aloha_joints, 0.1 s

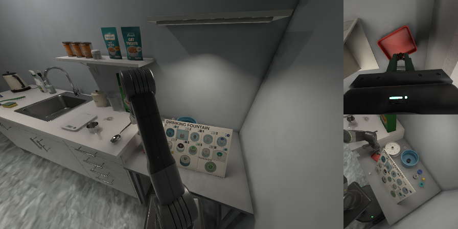R joints -31 44 90 0 46 46, 512 196 77, 0 -1 -100, 26 97 0, 19. Torso joints 460. Base. Camera -80 6 720, 82 4 -56, 5 -100 0
[-0.543, 0.762, 1.571, -0.007, 0.808, 0.810, 0.17, 0.460, 0.000, 0.000, 0.000]

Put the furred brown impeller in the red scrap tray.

[-0.558, 0.780, 1.598, 0.006, 0.764, 0.833, 0.00, 0.460, 0.000, 0.000, 0.000]
